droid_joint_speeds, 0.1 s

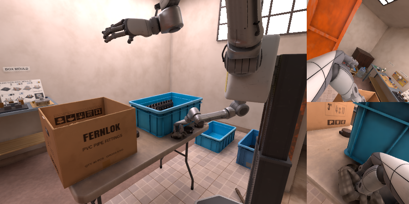R joints -6 24 -41 104 -10 -50 63, 456 -155 21, 4 26 -97, 99 -12 1, 0, tips 17 39 135, 26 53 135, 7 52 135, -11 47 60. L joints -3 128 28 133 -125 76 -11, 534 377 708, 92 -14 -37, -19 -98 -9, 104, tips 9 10 133, 25 -112 135, 7 -113 135, -11 -113 131. Torso joints 865. Base. Camera 60 908 612, 48 -84 -26, -87 -50 -1

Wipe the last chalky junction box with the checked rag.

[-0.35, 0.13, 0.02, 0.33, -0.13, 0.04, -0.01, 1.00, 0.000, 0.000, 0.000, 0.000, 0.000, 0.000, 0.000, 0.000, 0.000, 0.000, 0.000, 0.000, 0.04, 0.00, 0.01, 0.03, 0.03, 0.04, 0.00, 0.00, 0.000, 0.000, 0.000, 0.000, 0.000, 0.000, 0.000, 0.000, 0.000, 0.000, 0.000, 0.000, 0.000, 0.000, 0.000, 0.00]
